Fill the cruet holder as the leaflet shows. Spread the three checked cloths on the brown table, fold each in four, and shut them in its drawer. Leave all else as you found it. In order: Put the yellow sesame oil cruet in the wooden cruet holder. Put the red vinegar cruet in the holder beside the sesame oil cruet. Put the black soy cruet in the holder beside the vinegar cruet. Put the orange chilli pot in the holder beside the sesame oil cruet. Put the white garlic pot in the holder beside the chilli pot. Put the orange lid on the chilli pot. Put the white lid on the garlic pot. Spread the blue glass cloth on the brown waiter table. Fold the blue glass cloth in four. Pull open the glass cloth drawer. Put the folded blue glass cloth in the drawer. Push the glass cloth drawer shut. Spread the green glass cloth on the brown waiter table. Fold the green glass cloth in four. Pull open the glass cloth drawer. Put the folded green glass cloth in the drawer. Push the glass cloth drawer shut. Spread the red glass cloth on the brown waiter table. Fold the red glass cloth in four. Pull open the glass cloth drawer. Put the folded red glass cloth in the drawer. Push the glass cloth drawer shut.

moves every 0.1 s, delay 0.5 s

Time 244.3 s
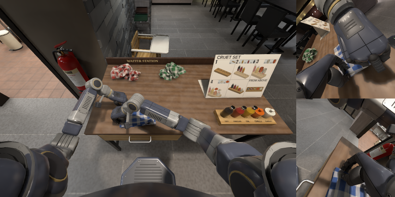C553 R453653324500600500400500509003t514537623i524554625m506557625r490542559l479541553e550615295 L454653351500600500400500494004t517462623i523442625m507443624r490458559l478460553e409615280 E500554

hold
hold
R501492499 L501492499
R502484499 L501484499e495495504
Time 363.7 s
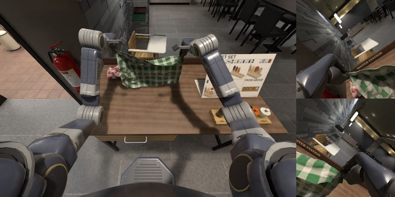C553 R547588402500592539501461592000t514538624i524546624m506549625r490543556l478542551e585593302 L450582402501592539499539408000t513461625i524453625m506450626r490457556l478458551e434602308 E500554

R502515493 L497516492
R502516492 L497517489499500500500
R502516490499500500500 L498516486
R501515488 L499515484498500501500
R500513486498500500500 L500513482497500501500
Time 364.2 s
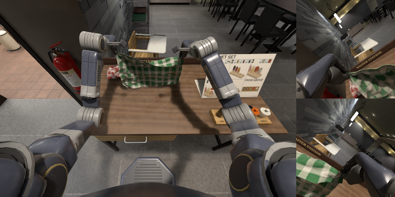C553 R547590401500592539501461592000t514538624i524546624m506549625r490543556l478542551e586594301 L450584402501592539499539408000t513461625i524453625m506450626r490457556l478458551e434604306 E500554

R500512484 L500512481
R500511483498500500500 L500512481498500500500
R500511483497500500500 L499512481497500500500
R500511483497500500500 L499512481
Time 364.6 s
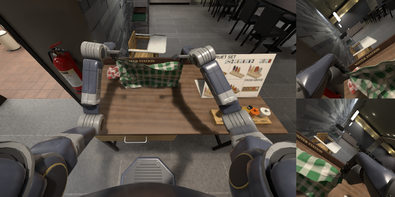C553 R549598398500592538501462592000t514538624i524546624m506549625r490543556l478542551e586599296 L448592397501592538499538408000t513461625i524453625m506450626r490457556l478458551e434610300 E500554

R499511483498500500500 L500513482498500499500
R500511483498500500500e502507488 L500512482497500499500
R500511483497500500500 L500512481497500500500
R500512483497500500500 L500512481
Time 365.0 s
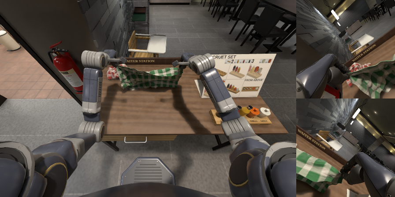C553 R549604392500593536501464593000t514538624i524546624m506549625r490543556l478542551e586605291 L448598390500594535499535406000t513461625i524453625m506450626r490457556l478458551e434615294 E500554

R500511483498500500500 L500512482498500500500
R500511483498500500500 L499512482497500500500
R500511483497500500500 L499513481497500500500
R499511483497500500500 L500513481497500500500
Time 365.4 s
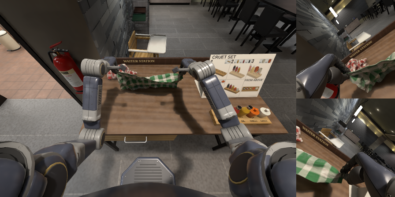C553 R549609385500594533501467594000t514538624i524546624m506549625r490543556l478542551e586609286 L448604382500595532499532405000t513461625i524453625m506449626r490457556l478458551e434619288 E500554

R499510483497500500500 L500513482497500500500
R500510483497500500500 L499513482497500500500
R500511483497500499500 L499513482497500500500
R499511483e497507486 L500512482498500500500
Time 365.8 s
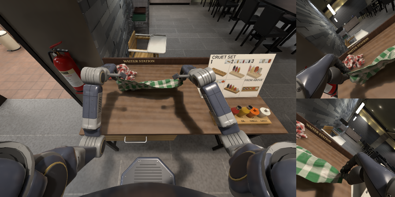C553 R549615377500596529501471596000t514538624i524546624m506549625r490543556l478542551e585613280 L448610374500596528499528404000t513461625i524453625m506449626r490457556l478458551e435623281 E500554

R500510483498500500500 L500512482498500500500
R500511483497500500500 L500513481497500500500
R500511483497500500500 L500513482497500500500
R500511483497500500500 L500513482497500500500
